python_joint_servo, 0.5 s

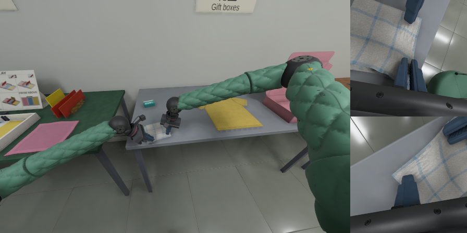R joints 102 32 -116 116 91 -56 -88, 658 -1 16, 3 21 -98, 17 96 21, 0. L joints 44 53 -55 129 71 -62 -7, 612 96 19, 20 -61 -76, -95 -31 0, 6. Torso joints 579. Base. Camera 147 -5 550, 78 -6 -62, -8 -100 0
right.servo_j([1.774, 0.555, -2.019, 2.023, 1.580, -0.976, -1.539])
right.gripper.move(0.000)
left.servo_j([0.762, 0.921, -0.964, 2.255, 1.237, -1.089, -0.127])
left.gripper.move(0.006)
torso.move(0.579)
base.move(0.000, 0.000, 0.000)

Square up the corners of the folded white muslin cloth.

right.servo_j([1.773, 0.555, -2.021, 2.022, 1.576, -0.975, -1.538])
left.servo_j([0.751, 0.954, -0.955, 2.266, 1.256, -1.079, -0.145])
left.gripper.move(0.008)
